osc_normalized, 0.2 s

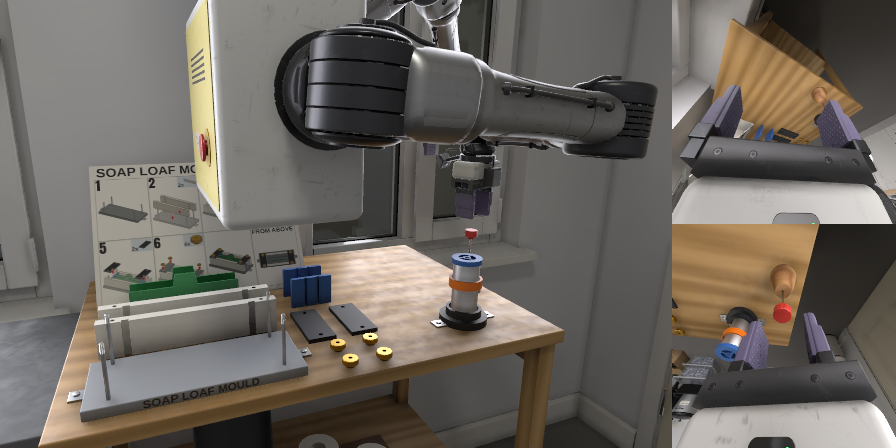R 461 112 176, -1 0 -100, 95 31 -1, 46. L 533 320 277, 0 0 -100, 36 -93 0, 94. Base. Camera -162 -673 387, 36 90 -24, 93 -37 0

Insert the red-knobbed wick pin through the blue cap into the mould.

[-0.009, -0.007, -0.093, 0.005, -0.002, 0.001, 0.02, 0.000, 0.000, 0.000, 0.000, 0.000, 0.000, -1.00, 0.000, 0.000, 0.000]
